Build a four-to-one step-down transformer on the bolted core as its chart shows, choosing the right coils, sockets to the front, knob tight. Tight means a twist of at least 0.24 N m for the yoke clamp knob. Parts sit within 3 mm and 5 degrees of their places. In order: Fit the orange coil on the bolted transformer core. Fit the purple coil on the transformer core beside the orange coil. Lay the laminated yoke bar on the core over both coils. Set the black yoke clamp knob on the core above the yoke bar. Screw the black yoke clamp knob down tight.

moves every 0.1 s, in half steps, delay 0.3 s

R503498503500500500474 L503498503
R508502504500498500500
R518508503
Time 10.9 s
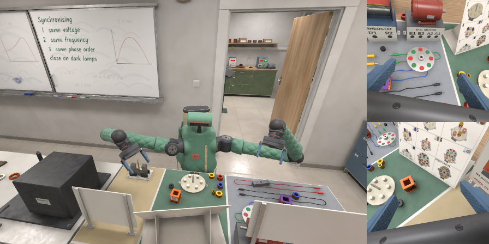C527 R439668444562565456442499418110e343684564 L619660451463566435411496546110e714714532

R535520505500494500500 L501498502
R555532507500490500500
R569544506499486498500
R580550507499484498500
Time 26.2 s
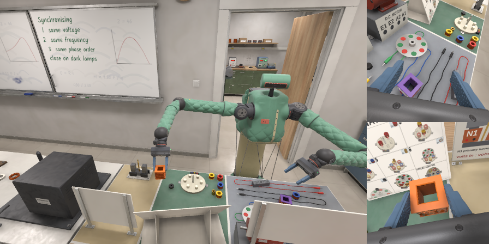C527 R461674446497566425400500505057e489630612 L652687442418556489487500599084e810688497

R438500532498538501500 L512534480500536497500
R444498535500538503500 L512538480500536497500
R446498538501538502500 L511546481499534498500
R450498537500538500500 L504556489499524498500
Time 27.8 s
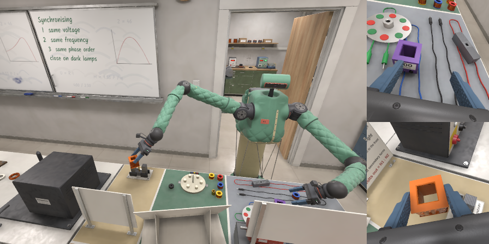C527 R416679479429565472463500593057e500596605 L654712433423557528534500594084e795702495

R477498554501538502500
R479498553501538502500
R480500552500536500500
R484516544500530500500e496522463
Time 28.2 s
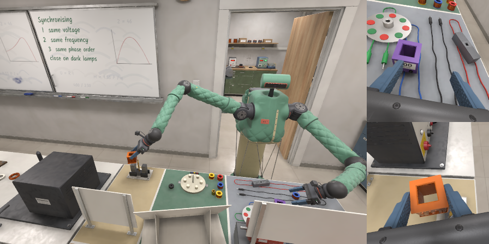C527 R410680491424565493491500600057e501595603 L654713434423557528534500594084e795702495

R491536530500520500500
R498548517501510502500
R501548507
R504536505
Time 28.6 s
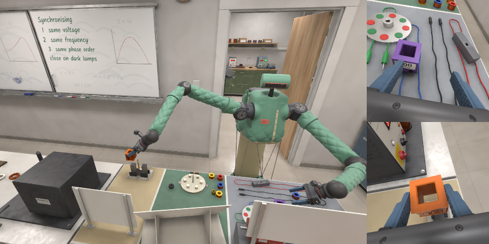C527 R406684499424565509512500599057e501596600 L654713434423557528534500594084e795702495

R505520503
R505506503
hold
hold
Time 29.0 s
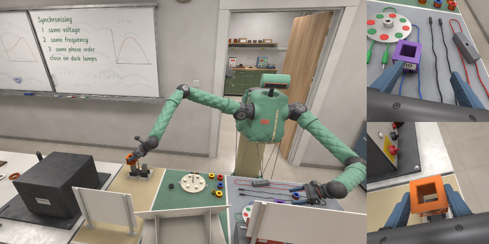C527 R405695500424564512515500599057e499602597 L654713434423557528534500594084e795702495

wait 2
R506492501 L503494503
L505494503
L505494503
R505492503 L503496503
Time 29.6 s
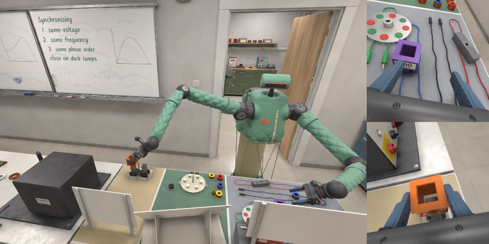C527 R406695500424564511515500599057e498602597 L654713434423557528534500594084e795702495

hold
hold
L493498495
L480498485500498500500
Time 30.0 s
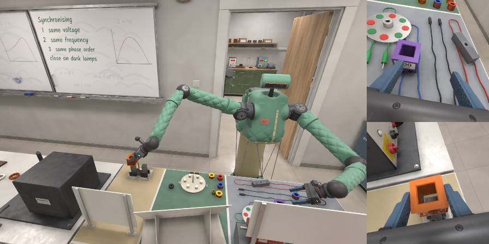C527 R406695500424564511515500599057e499602597 L654712434423557528534500594084e796702495

L464498475500496500500
L455500467500496500500
R503494503 L459500471500496500500
L472498481500496500500
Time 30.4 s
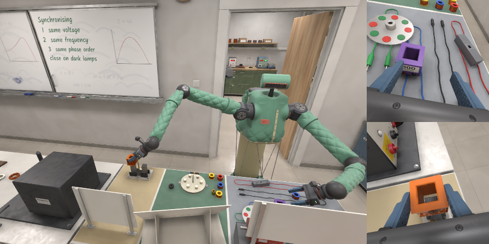C527 R406695500424564511515500599057e499602597 L650712430423557527533500594084e791702493

L488496492
L499496498
hold
hold
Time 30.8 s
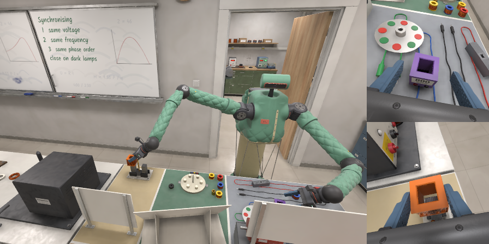C527 R406695500424564511515500599057e499602597 L643713425422557526531499595084e784701490

L500504503
L497514503
L497524503
L495532504
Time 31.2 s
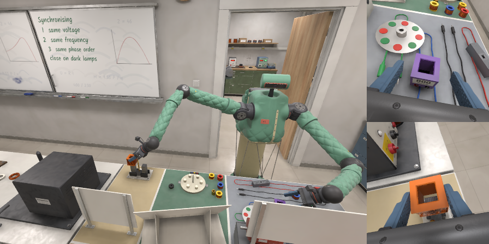C527 R406695500424564511515500599057e499602597 L642713425422557526531500595084e783701490

L495538504498498501500
L495536504
L500526503
L500516503
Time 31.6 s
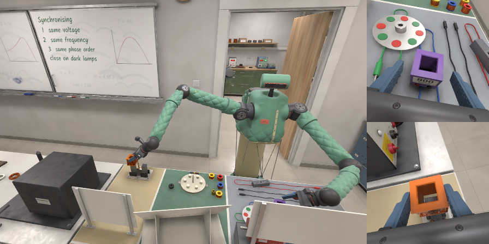C527 R406695500424564511515500599057e499602597 L641720426422557525531500595084e782704491

L500506503
hold
hold
L504498502
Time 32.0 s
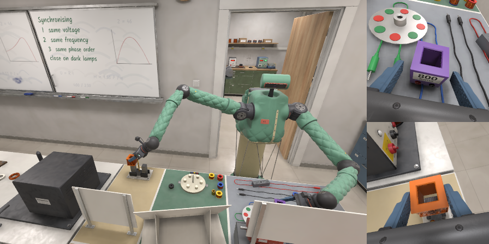C527 R406695500424564511515500599057e499602597 L640725426422557525530500595084e782707492

hold
hold
L501498502500500500460
L501498502500500500460
L501498502500500500460
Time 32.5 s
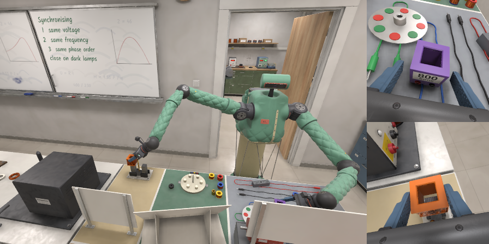C527 R406695500424564511515500599057e499602597 L640726426422557525530500595084e782708492

L503498503500500500460
L503496503500500500460
L503496503500500500490
L501496502500500500490
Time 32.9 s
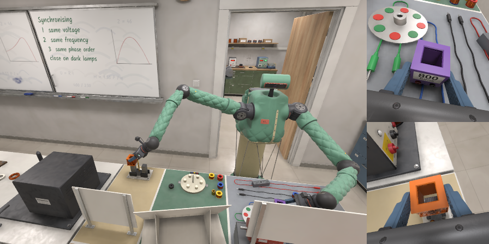C527 R406695500424564511515500599057e499602597 L640726426422557525530500595056e782708492

L501496502500500500490
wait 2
R504496502
R506498501
R506500501500502500500
R504502502
R503506503
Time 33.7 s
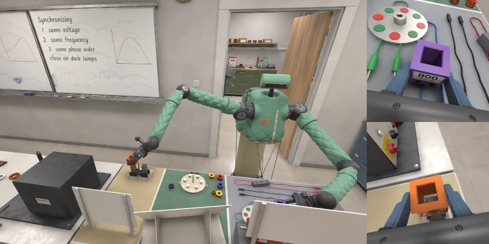C527 R406695500424564511515500599057e499602597 L640726426422557525530500595056e782708492

R503506503
R504506502
R504504502
R504502502
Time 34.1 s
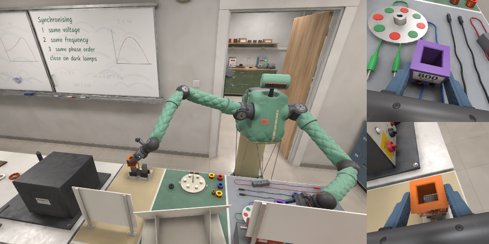C527 R406697500424564512516500599057e498603596 L640726426422557525530500595056e782708492

R503502503
R503504503
R504504502
R504504502
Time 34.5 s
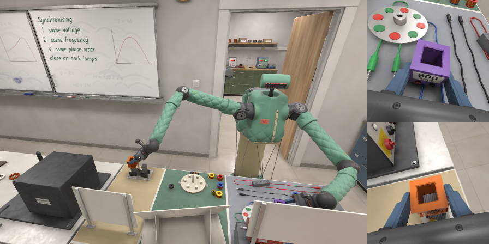C527 R406700500425564512516500599057e498605596 L640726426422557525530500595056e782708492

R504504502
R503506503
R503506503
R504504502
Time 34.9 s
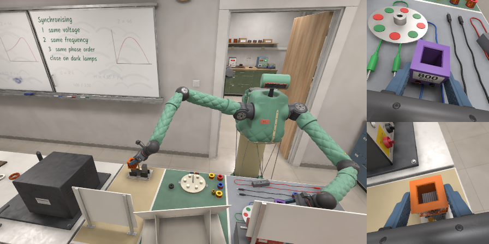C527 R406702500424564512516500599057e497606595 L640726426422557525530500595056e782708492

R504504502
R504504502
R503504503
R503504503
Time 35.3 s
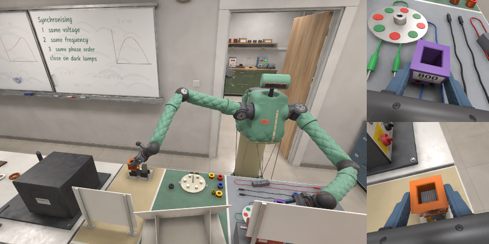C527 R406705500424564512516499599057e497608595 L640726426422557525530500595056e782708492

R504504502
R504504502
R504504502
R503504503
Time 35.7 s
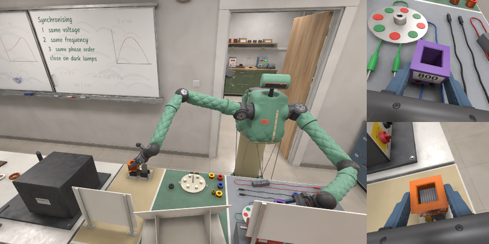C527 R406708500425564512516500599057e496609594 L640726426422557525530500595056e782708492

R503504503
R504504502
R504506502
R504506502
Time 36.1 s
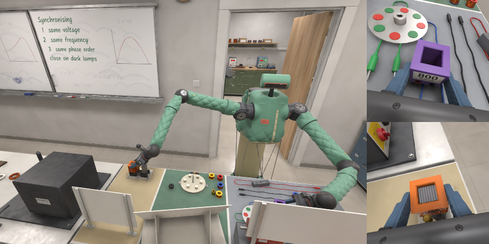C527 R406710500424564512516500599057e496611594 L640726426422557525530500595056e782708492

R504506502
R503506503
hold
hold
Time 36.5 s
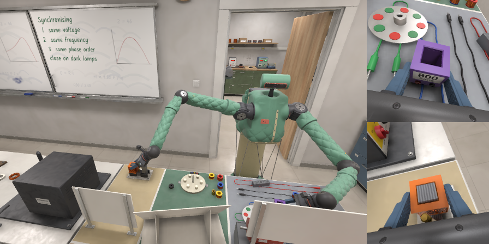C527 R406712500424564512516500599057e495612594 L640726426422557525530500595056e781707492

R503496503500500500500
hold
hold
hold
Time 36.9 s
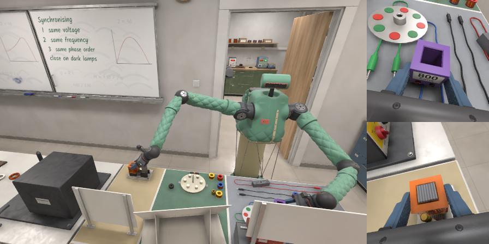C527 R406712500424564512516500599057e495612593 L640726426422557525530500595056e781708492

R504494505
hold
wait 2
R504492505
hold
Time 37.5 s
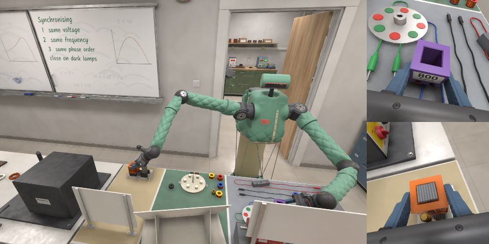C527 R406712500424564512516500599057e495612594 L640726426422557525530500595056e781708492

hold
hold
R503494503500500500515
hold
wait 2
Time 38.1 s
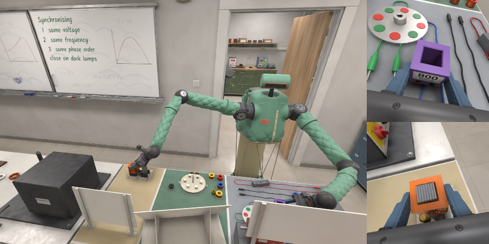C527 R406712500424564512516500599057e495612594 L640726426422557525530500595056e782708492

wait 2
R504486502 L503484503
R504472502 L503470503
R504442502 L503444503
R504414502500498500492 L503424503
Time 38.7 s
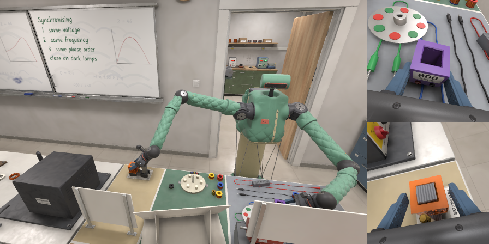C527 R406711500424564512516500599072e496611594 L640725426422557525530500595056e782707492

R513394503500498497500 L503402503
R527398501498496491500 L503396503
R554426497498492481500 L497388500500494500500
R580462497499488470500 L490392500500486500500
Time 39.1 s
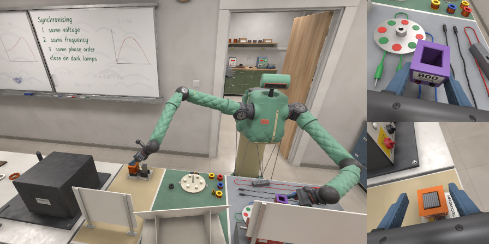C527 R407695500425565512515500599064e498603598 L640711426422558525530500595056e783700489

R593486494498486466500 L480408498500476500500
R596498492497486464500 L475432497500468500500
R600512484498486463500 L473452496500464500500
R601522473501488463500 L476468496500464500500
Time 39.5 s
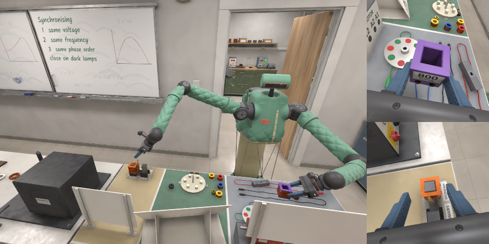C527 R422685498438578505507500600064e500596608 L638689426420558516520500598056e783689486

R603534458502488465500 L478472495500464500500
R599544451502488468500 L478474495500464500500
R594550448502490468500e479568448 L476470496500462500500
R588552447502490470500e481570441 L478472498500464500500
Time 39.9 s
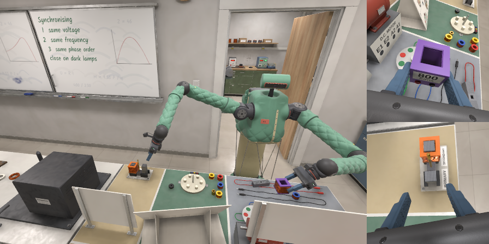C527 R444690492460592499497499600064e498602610 L632681424420559494493499600056e785681484

R578548453503492475500e482576445 L482472499499468498500
R570542459501494476500e491552441 L484476500499472498500
R568544460501494476500e510502423 L484474500500470500500
R567552459501492479500e523474407 L482472499500466500500
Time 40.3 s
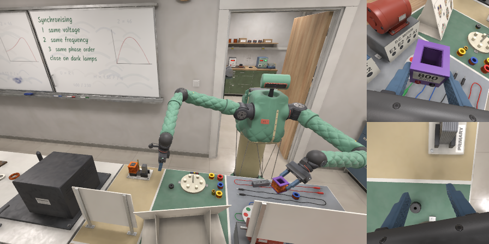C527 R462701480481598499489499599064e493615603 L626676423424560474467500594056e783672482

R561562464501494482500e519492412 L482472499500464500500
R539568479500496487500e509518431 L480472498500464500500e448472483
R519564492e505526445 L477472500499466498500
R507550499 L478470502499466498500
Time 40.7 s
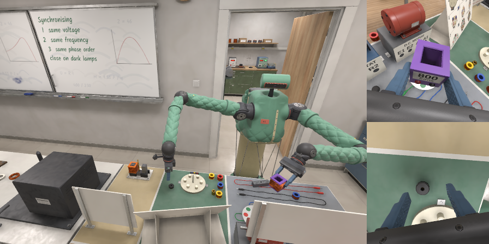C527 R476714470497600500484500599064e496614589 L622671422434561456444499583056e777666480

R503526503499500498500 L487476503500472500500
R504506505 L494482502500480500500
R504496505 L498488501500490500500
L501492502500496500500
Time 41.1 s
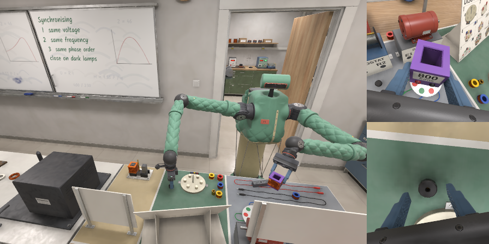C527 R478726468500600500483500599064e496617584 L617667422447561441426500567056e768660477

hold
hold
hold
hold
